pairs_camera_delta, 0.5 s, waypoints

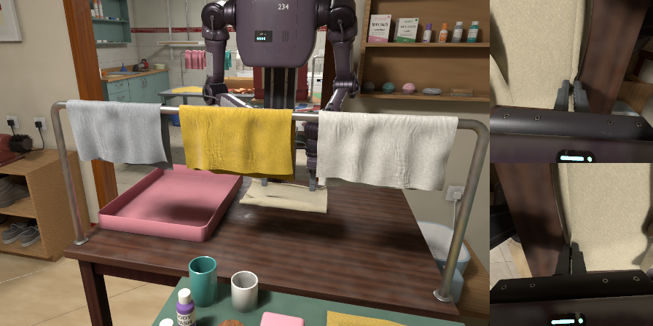R 73 71 1229, 1 94 35, -24 35 -91, 2. L 241 85 1190, 0 94 35, 23 -34 91, 7. Base. Camera 510, 0 -94 -35

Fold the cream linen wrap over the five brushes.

R: position x=-2 y=+4 z=-1 rotation rx=+0.0 ry=+0.0 rz=+0.1 grip=+3 | L: position x=+1 y=+3 z=+0 rotation rx=+0.0 ry=+0.0 rz=+0.0 grip=-2
